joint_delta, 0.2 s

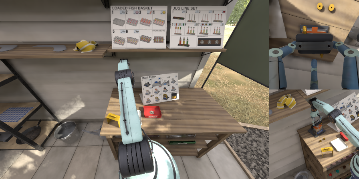R joints 83 60 41 9 78 -69, 76 -683 156, 1 1 -100, 96 -26 0, 79, tips 0 -56 147, 49 29 147, -26 15 144. Torso joints 256. Base. Head -90 38. Camera -26 123 718, 0 -79 -61, -100 0 0

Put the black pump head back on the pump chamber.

R498501506495488522485t499516499i485479498m500500499 B500500500
